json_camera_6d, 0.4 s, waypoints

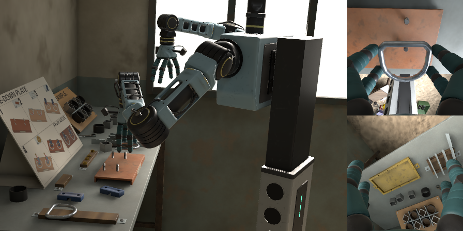R -32 -154 1811, -4 97 24, -56 18 -81, 112, tips 19 -66 131, 19 66 131, -19 66 131, -19 -66 131. L -160 101 1536, -4 97 23, 9 -23 97, 71, tips 19 43 131, 19 -44 131, -19 -42 131, -19 41 131. Base. Camera 546, 4 -97 -24
{"right": {"position": [-0.032, -0.154, 1.811], "rotation": [0.827, 0.168, -0.536, -0.560, 0.176, -0.809], "gripper": 0.112, "thumb": [0.019, -0.066, 0.131], "index": [0.019, 0.066, 0.131], "middle": [-0.019, 0.066, 0.131], "ring": [-0.019, -0.066, 0.131]}, "left": {"position": [-0.160, 0.101, 1.536], "rotation": [-0.995, -0.059, 0.075, 0.087, -0.230, 0.969], "gripper": 0.071, "thumb": [0.019, 0.043, 0.131], "index": [0.019, -0.044, 0.131], "middle": [-0.019, -0.042, 0.131], "ring": [-0.019, 0.041, 0.131]}, "base": [0.000, 0.000, 0.000]}

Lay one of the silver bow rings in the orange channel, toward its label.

{"right": {"position": [-0.031, -0.154, 1.810], "rotation": [0.827, 0.168, -0.536, -0.560, 0.177, -0.809], "gripper": 0.112, "thumb": [0.019, -0.066, 0.131], "index": [0.019, 0.066, 0.131], "middle": [-0.019, 0.066, 0.131], "ring": [-0.019, -0.066, 0.131]}, "left": {"position": [-0.161, 0.110, 1.540], "rotation": [-0.994, -0.069, 0.082, 0.096, -0.239, 0.966], "gripper": 0.057, "thumb": [0.019, 0.033, 0.130], "index": [0.019, -0.027, 0.130], "middle": [-0.019, -0.028, 0.130], "ring": [-0.019, 0.028, 0.130]}, "base": [0.000, 0.000, 0.000]}
